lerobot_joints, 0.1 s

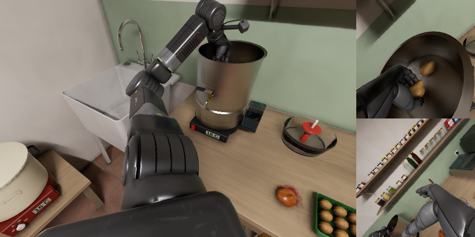R joints 88 36 -17 112 -93 78 -74, 374 -87 656, -5 99 -13, 100 5 -4, 96, tips 15 -12 123, 21 106 124, 4 106 125, -13 107 122, -28 104 102. L joints -20 77 61 92 60 -96 22, 322 670 324, -1 -2 -100, -76 -65 2, 39, tips 15 -19 124, 21 -74 125, 4 -72 125, -12 -69 121, -28 -69 109. Torso joints 312. Camera 22 85 610, 14 73 -67, 98 -21 -3
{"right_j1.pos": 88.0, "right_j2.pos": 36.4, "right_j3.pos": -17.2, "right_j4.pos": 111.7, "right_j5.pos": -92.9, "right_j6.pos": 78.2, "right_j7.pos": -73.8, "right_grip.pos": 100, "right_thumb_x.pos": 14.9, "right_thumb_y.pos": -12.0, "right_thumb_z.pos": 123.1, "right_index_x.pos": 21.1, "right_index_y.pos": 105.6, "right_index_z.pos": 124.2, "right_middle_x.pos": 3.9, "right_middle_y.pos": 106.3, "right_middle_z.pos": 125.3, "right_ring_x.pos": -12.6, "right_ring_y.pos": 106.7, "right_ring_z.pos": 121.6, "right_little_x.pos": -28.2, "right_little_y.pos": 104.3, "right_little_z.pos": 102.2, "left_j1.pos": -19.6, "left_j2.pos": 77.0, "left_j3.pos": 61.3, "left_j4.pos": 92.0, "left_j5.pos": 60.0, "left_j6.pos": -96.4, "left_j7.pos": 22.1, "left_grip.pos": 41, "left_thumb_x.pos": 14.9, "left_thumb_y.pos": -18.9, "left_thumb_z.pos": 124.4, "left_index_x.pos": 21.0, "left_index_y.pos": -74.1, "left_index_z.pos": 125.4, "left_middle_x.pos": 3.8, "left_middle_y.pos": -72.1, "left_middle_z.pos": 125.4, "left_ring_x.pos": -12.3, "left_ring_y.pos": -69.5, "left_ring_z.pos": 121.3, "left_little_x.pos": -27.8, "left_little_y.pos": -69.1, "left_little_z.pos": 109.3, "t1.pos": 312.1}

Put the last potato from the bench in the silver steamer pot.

{"right_j1.pos": 88.0, "right_j2.pos": 36.4, "right_j3.pos": -17.2, "right_j4.pos": 111.7, "right_j5.pos": -92.9, "right_j6.pos": 78.2, "right_j7.pos": -73.9, "right_grip.pos": 100, "right_thumb_x.pos": 14.9, "right_thumb_y.pos": -12.0, "right_thumb_z.pos": 123.1, "right_index_x.pos": 21.1, "right_index_y.pos": 105.6, "right_index_z.pos": 124.3, "right_middle_x.pos": 3.9, "right_middle_y.pos": 106.3, "right_middle_z.pos": 125.3, "right_ring_x.pos": -12.6, "right_ring_y.pos": 106.7, "right_ring_z.pos": 121.6, "right_little_x.pos": -28.2, "right_little_y.pos": 104.3, "right_little_z.pos": 102.2, "left_j1.pos": -20.1, "left_j2.pos": 74.4, "left_j3.pos": 60.1, "left_j4.pos": 93.7, "left_j5.pos": 58.7, "left_j6.pos": -94.7, "left_j7.pos": 22.3, "left_grip.pos": 26, "left_thumb_x.pos": 15.4, "left_thumb_y.pos": -33.7, "left_thumb_z.pos": 122.0, "left_index_x.pos": 20.8, "left_index_y.pos": -65.0, "left_index_z.pos": 123.6, "left_middle_x.pos": 3.9, "left_middle_y.pos": -67.1, "left_middle_z.pos": 124.1, "left_ring_x.pos": -12.1, "left_ring_y.pos": -68.3, "left_ring_z.pos": 121.1, "left_little_x.pos": -27.7, "left_little_y.pos": -68.9, "left_little_z.pos": 109.3, "t1.pos": 312.2}
